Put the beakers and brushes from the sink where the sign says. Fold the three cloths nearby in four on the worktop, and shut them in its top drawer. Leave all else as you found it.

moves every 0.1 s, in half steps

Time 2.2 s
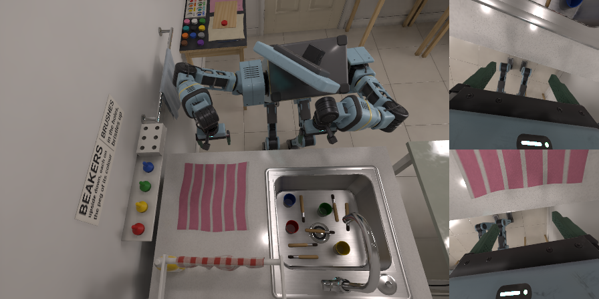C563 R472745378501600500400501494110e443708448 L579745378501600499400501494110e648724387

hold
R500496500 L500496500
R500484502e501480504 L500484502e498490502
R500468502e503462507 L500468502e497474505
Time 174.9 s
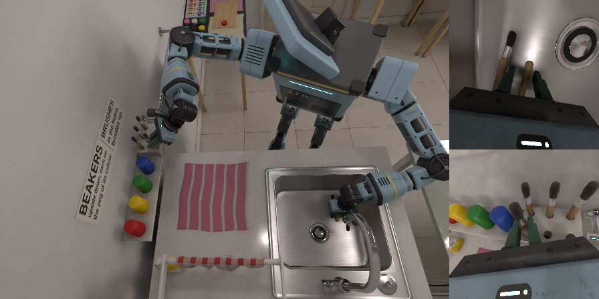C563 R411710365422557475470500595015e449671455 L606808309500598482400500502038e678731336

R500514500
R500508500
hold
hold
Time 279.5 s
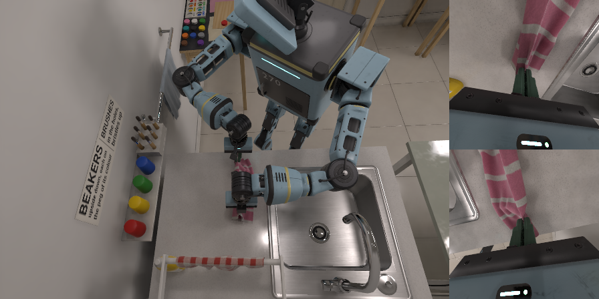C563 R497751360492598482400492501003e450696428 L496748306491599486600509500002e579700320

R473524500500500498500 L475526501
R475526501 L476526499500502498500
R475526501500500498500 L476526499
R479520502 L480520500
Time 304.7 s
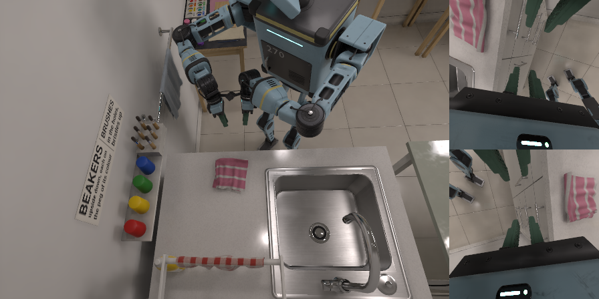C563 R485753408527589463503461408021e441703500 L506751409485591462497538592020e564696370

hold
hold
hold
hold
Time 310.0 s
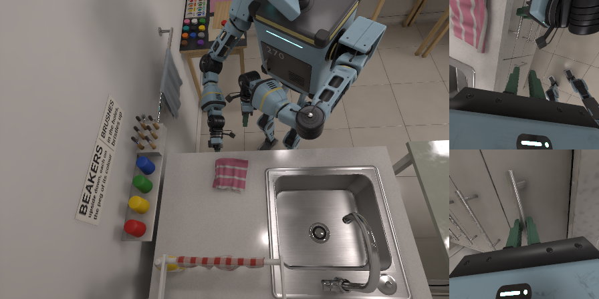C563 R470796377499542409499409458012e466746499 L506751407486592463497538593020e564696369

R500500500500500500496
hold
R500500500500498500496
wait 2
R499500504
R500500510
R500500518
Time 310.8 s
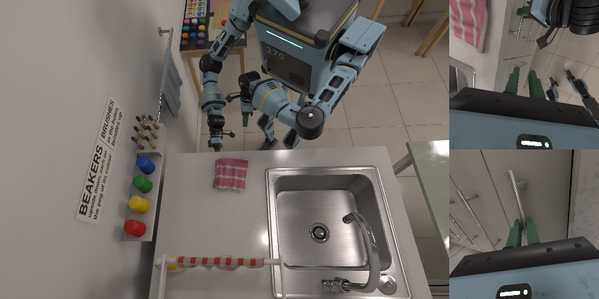C563 R470796377499542409499409458012e466745500 L506751407486592463497537593020e564696369

R501500525
R501500535
R501500543
R502500547
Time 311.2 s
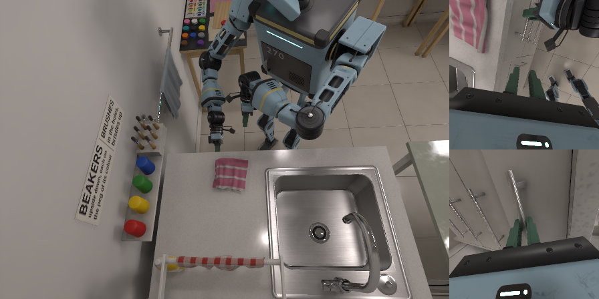C563 R470796384499542409499409458012e465746506 L506751407486592463497537593020e564696369

R502500549
R502500549
R502500549
R502500549
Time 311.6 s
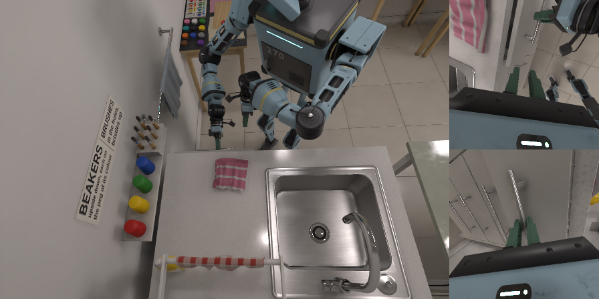C563 R470796393499542409499409458012e464747516 L506751407486592463497537593020e564696369

R501500551
R502500549
R500500549
R500500549
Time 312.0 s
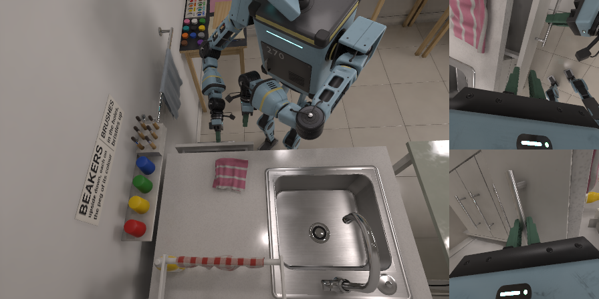C563 R470796405499542409499409458012e464747527 L506751407486592463497537593020e564696369

R499500551
R499500551
R500500549
R500500549
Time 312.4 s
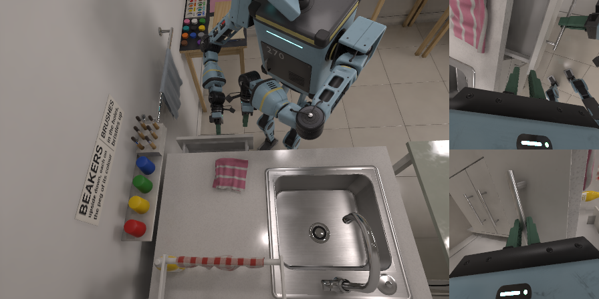C563 R470796415499542409499409458012e465746537 L506751407486592463497537593020e564696369

R500500549
R499500551
R498500549
R498500538
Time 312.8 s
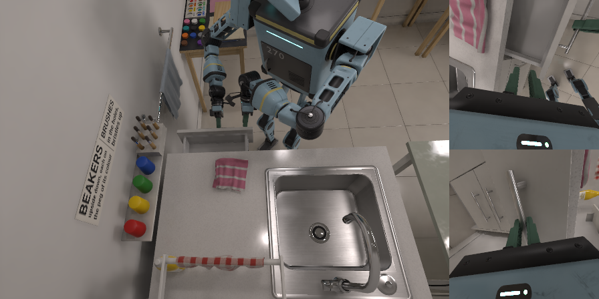C563 R470796425499542409499409458012e466743547 L506751407485592463497537593020e564696369

R498500528
R497500516
R497500505
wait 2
R498500512
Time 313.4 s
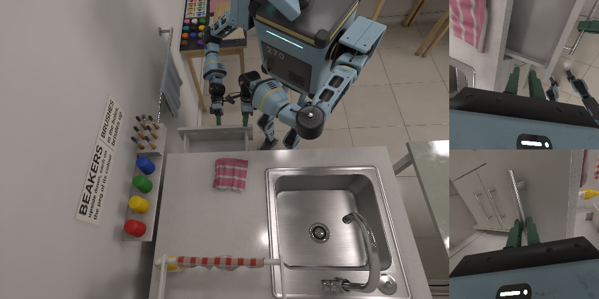C563 R470796429499542409499409458012e467742550 L506751407486592463497537593020e564696369

R497500522
R498500528
R498500528
R496500528
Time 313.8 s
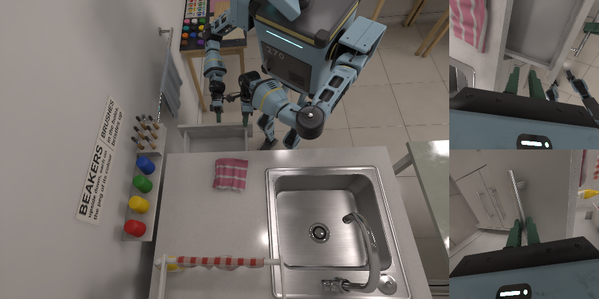C563 R471796434499542409499409458012e468741554 L506751407486592463497537593020e564696369

R497500526
R497500526
R497500526
R496500518
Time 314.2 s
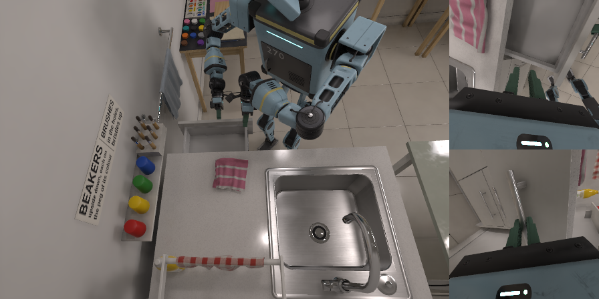C563 R471796439499542409499409458012e470739559 L506751407486592463497537593020e564696369

hold
hold
hold
R496500507
R496500518
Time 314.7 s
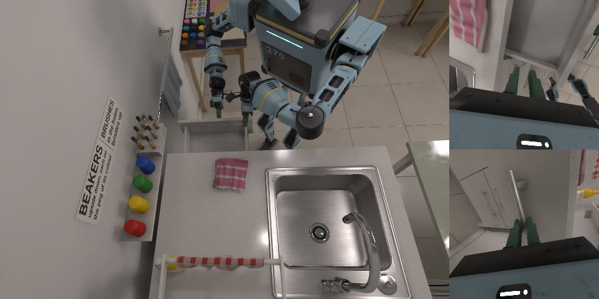C563 R471796441499542409499409458012e470739560 L506751407486592463497537593020e564696369

R497500522
R497500524
R495500522
R495500522
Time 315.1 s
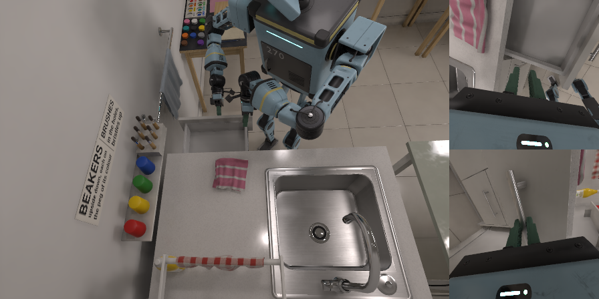C563 R471796445499542409499409458012e472737564 L506751407486592463497537593020e564696369

R495500522
R495500522
R495500522
R495500522
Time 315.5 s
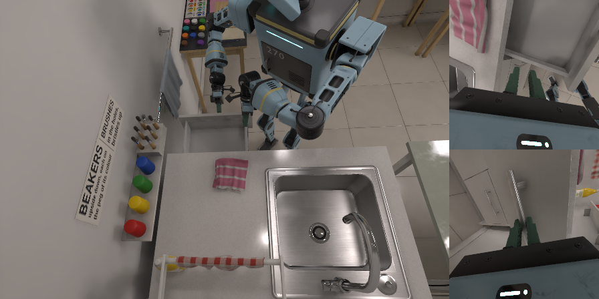C563 R471796450499542409499409458012e473736567 L506751407485592463497537593020e564696369

hold
R495500505
hold
hold
R496500501500500500516
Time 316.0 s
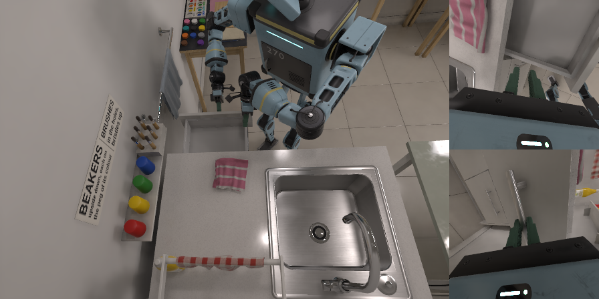C563 R471796451499542409499409458012e474735569 L506751407486592463497537593020e564696369

hold
R496500501
hold
hold
hold
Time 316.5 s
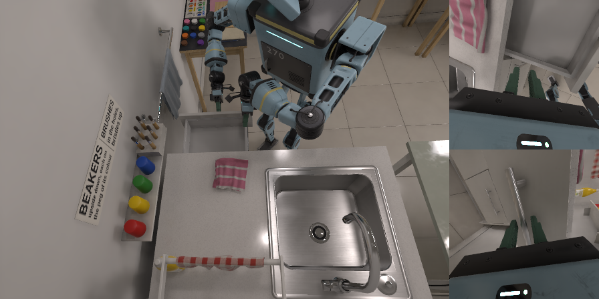C563 R470796452499542409499409458028e474735569 L506751407486592463497537593020e564696369

R500496510
R500490520
R502480531
R503470533504498501500
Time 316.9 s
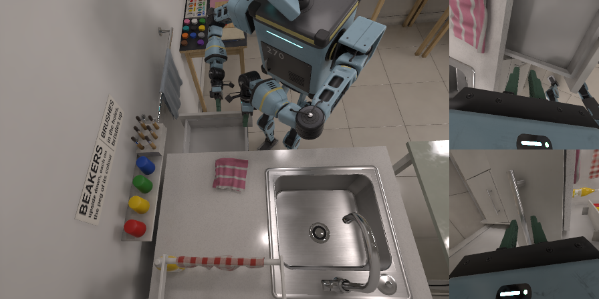C563 R470793457499543410500410457028e475732572 L506751407486592463497537593020e564696369

R503454523511496498500
R502438509515496497500
R502428500519496496500
R503424497523496497500e427400476
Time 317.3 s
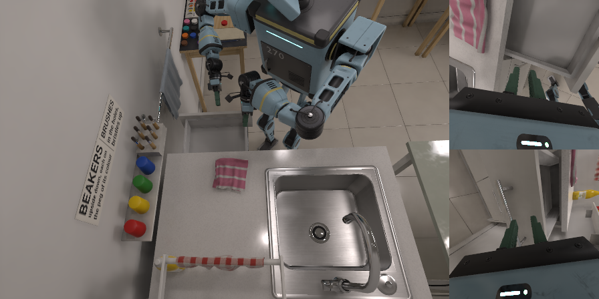C563 R471779458503553415499415447028e463715573 L506751407486592462497538593020e564696369

R500430490523496497500e446422476
R502440482521496496500e466456478
R503450466519496496500
R505456446519494496500
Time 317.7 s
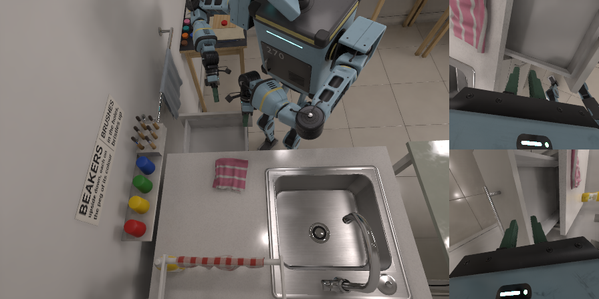C563 R471766452507566425499425434028e454705567 L506751407486592462497538593020e564696369

R508462432520494494500
R508462426520496494500 L500500500500500500504
R505464427519496496500 L499500494
R505466427517496495500 L497500487
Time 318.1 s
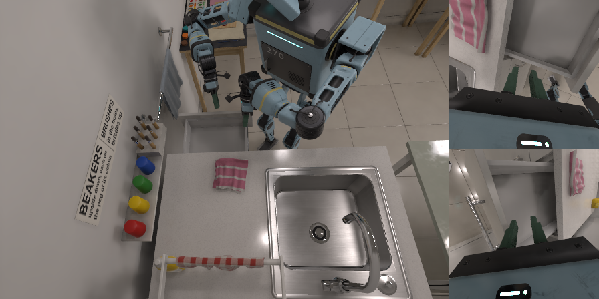C563 R473758436512575435499435424028e449718550 L506751406486592462497538593024e564696369

R503476427515496497500 L494502472
R503486427513496497504 L489504457
R502492425511498498500 L485504446
R502498425511498498497 L484504439500500500505
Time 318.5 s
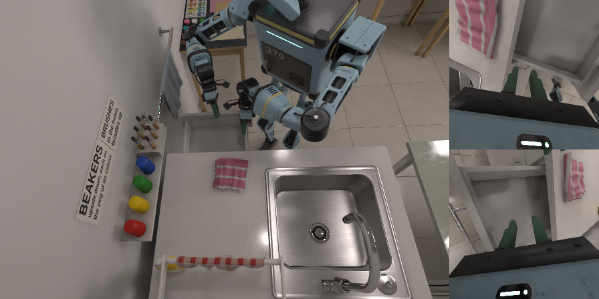C563 R474756420516581443500443418032e447725528 L503752397486592463497538593027e568696366

R502500425511498498500 L486504440
R502500425509498498500 L486504440
R502498425509498498500 L484504439
R500498422509498496500 L484504439e517492489
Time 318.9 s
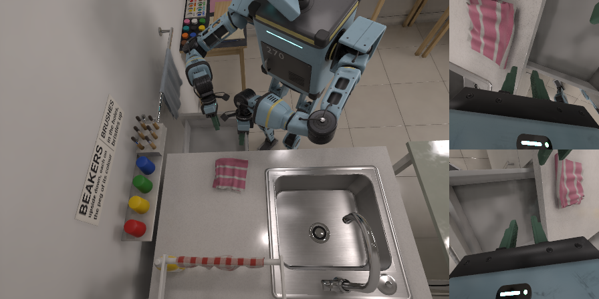C563 R475756406518584449500448414029e448726508 L501753385486592463497537593029e573696363

R500500424509498496500 L486504440e516492491
R502500425509498498500 L486504442e514496493
R502498425511496498500 L488506450e509500494
R502498425511496498504 L492504461
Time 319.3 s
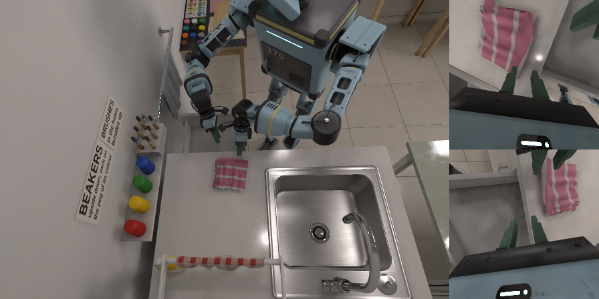C563 R476756388523588458502456410030e453723489 L498754372486592463497537593029e575695362

R500498424509498498500 L494500478
R502498425509498498497 L497500493
R502498435507498497500
R500498451504500499500 L500500500
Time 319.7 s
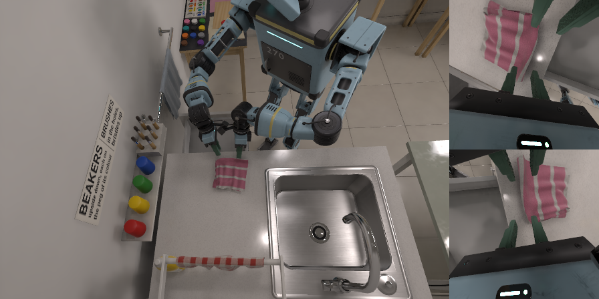C563 R476755374525590463503462408030e460717471 L497754370486592463497537593029e576695361

R500500473502500500500
hold
R498500500
hold
hold
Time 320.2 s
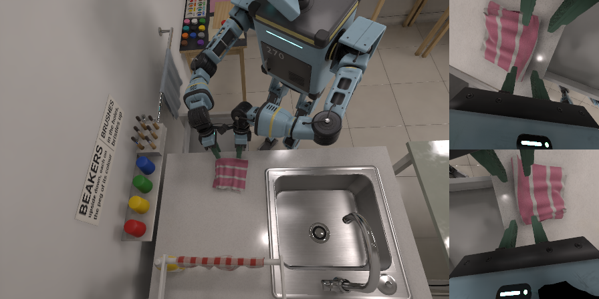C563 R476755371525590464503462407030e463716467 L497754370485592462497538593029e576695361

hold
hold
R500504500504502499500 L500502498504500499500
R500506498510502500500 L501506494510502500500
R503508495514502501500 L502508490514504501500
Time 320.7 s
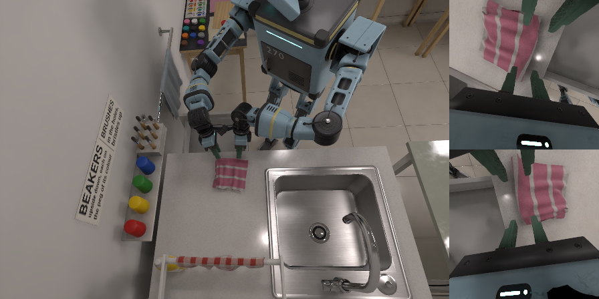C563 R476756371525591466502465406030e464715465 L497754370486592464498536593029e577695361

R503510495518504500500 L502510488518504500500
R503512497520504500500 L501510488520502500500
R501512496518504500500 L500512490518502500500
R501516494514502501500 L502516492514502501500
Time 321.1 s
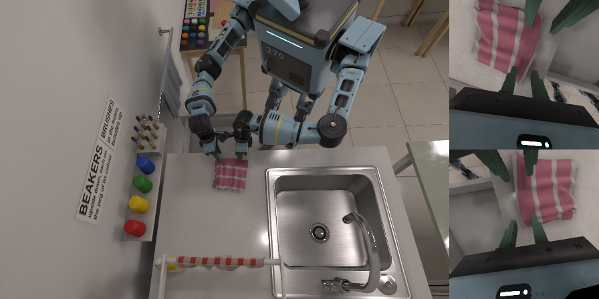C563 R477758370524594478500477403030e470710458 L497756368484596478500523597029e580697360

R501520494508502500500 L502520492508502500500
R499522494 L501522494
R499524496 L499524496
R498522498 L498522498
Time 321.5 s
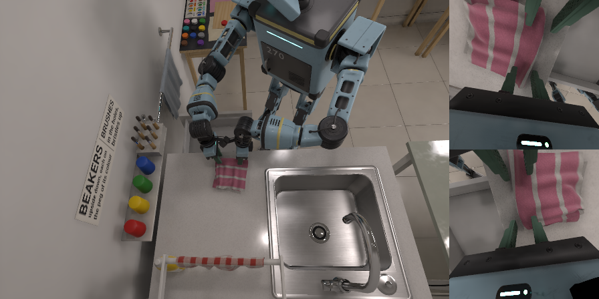C563 R477763369525595483499483401030e474710455 L498760366485597483501517598029e581700360

R500516498 L500514498
R500508498 L500508498
hold
hold
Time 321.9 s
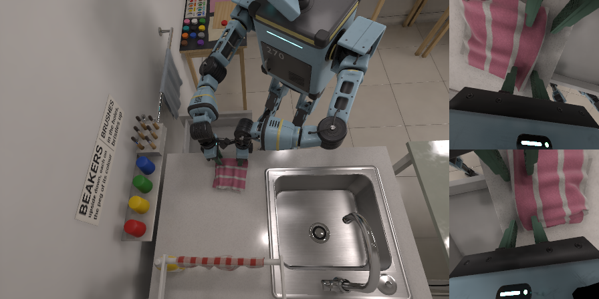C563 R478766368524595483499483402030e474711454 L497763366484597483501518598029e581701360

hold
R500500500500500500494 L500500500500500500495
hold
hold
hold
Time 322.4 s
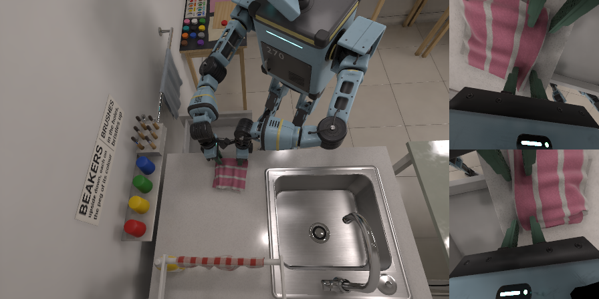C563 R478766368524595483499483402024e474710454 L497763366484597483501518598024e581701360

R500500500500500500494 L500500500500500500494
hold
R500502500
hold
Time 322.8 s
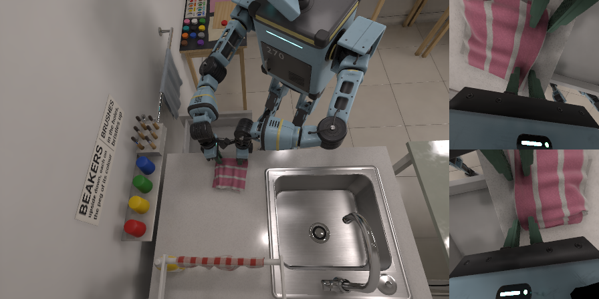C563 R477766368524595483499483402018e474711454 L497763366484597483501518598018e581701360

hold
hold
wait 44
R500500500500500500494 L500502500500500500493
hold
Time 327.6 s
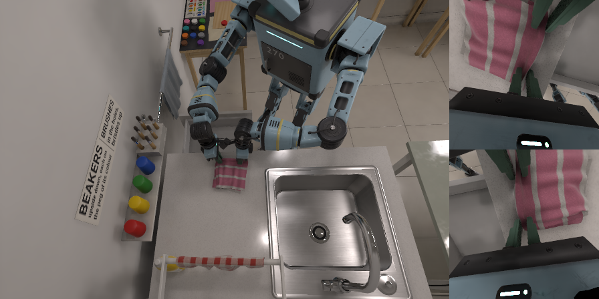C563 R478766368524595483499483402012e475711454 L497763366484597483501518598011e581701360

hold
hold
R500502500502500500496 L500500500500500500497
L500500500500500500504
hold
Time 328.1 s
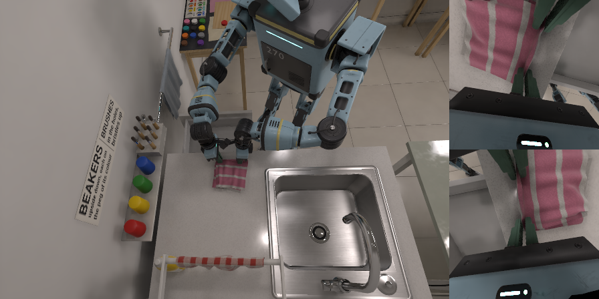C563 R478766368524596484499483401008e475710454 L497763366484597483501518598005e581701360

R498500500
R498500500500500500497 L500502500500500500497
hold
R500502500500500500497
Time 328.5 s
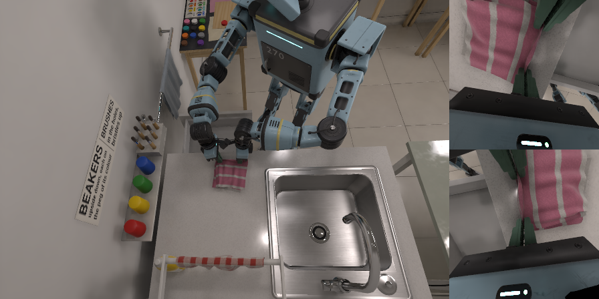C563 R477766368524596484499483401004e475710454 L497763366484597483501518598003e581701360

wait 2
L500502500500500500504
hold
R498504500500500500504
hold
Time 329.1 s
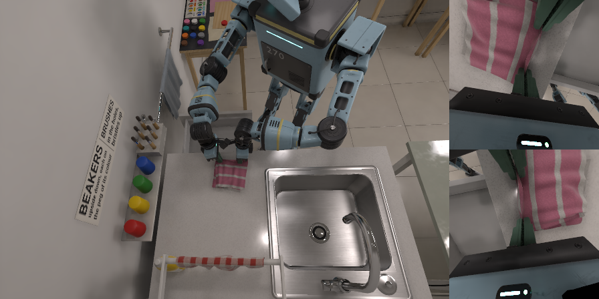C563 R478766368524596483499483401003e475710454 L497763366484597483501518598003e581701360

hold
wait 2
R497492503 L498492502
R495480505500500502500 L497480505
R492464507 L492462509502500500500
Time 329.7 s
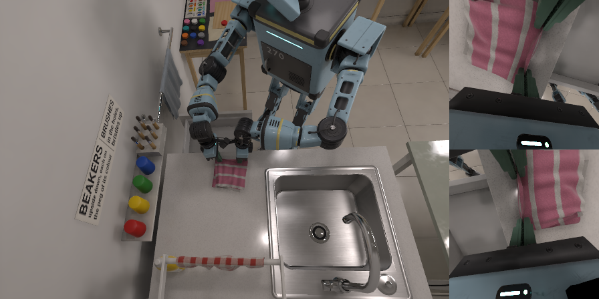C563 R477764369524596483499483401003e474710455 L497762366484597483501518598003e581701360

R494454511 L489452512e490472500
R492452517 L490450516e487470503
R492456521 L490456520e487476503
R489456524 L489456522e485478505
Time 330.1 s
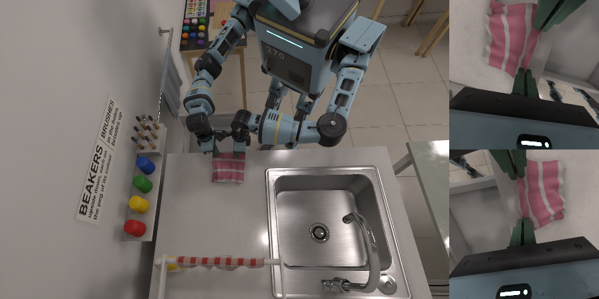C563 R475754372523596483499482402003e469707458 L495751369484597483501517599003e579695360

R490460529 L490460527e482480506
R490456529 L488454528
R492460529e470488524 L490460529
R493466531 L489466530
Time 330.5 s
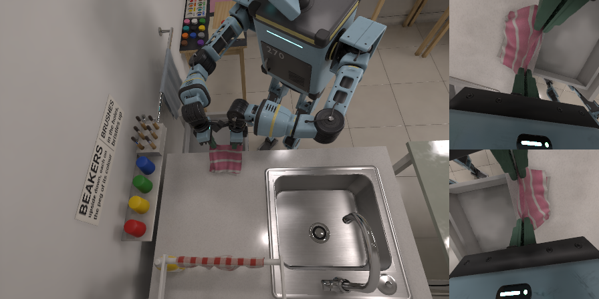C563 R473745378523596483499482402003e462706463 L493742375484597483501517599003e575691361

R494472536 L493472535
R497484542 L495482542
R501498545 L499496545
R501518535 L499516533
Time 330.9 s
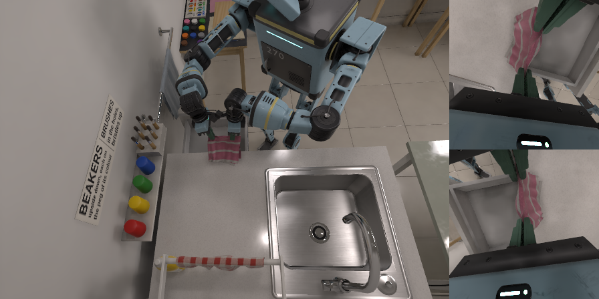C563 R472741386523596483499482402003e456707471 L492739384484597483501517599003e572689363

R500530518 L500532518
R501544504 L501544506
R500550498 L500550500
R499552496 L501552496e502520502
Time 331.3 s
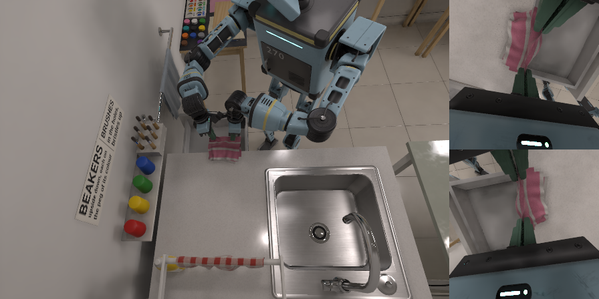C563 R472749388524596483499483402003e456712474 L492747386484597484501517599003e571694364

R499550496 L501552496
R499552496 L501550496
R499552496 L500552498
R499540496 L501540496
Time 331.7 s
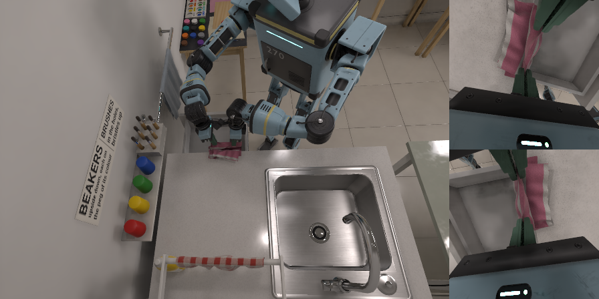C563 R472761387524596483499483402003e458717474 L492758385484597484501517599003e571699365

R500528498 L500528498
R500516500 L500514498
R500506500
hold
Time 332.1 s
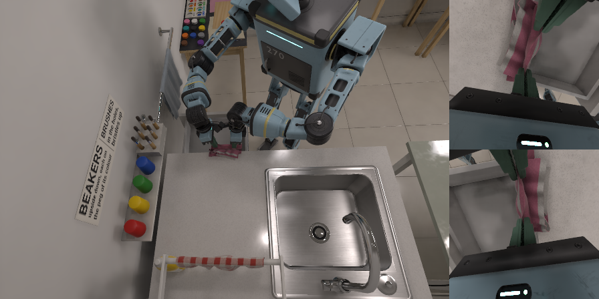C563 R472764387524596483499483402003e459718474 L492762385484597484501517599003e572701365

hold
L500502500
hold
R500496500 L500496502
R500486502 L502486502
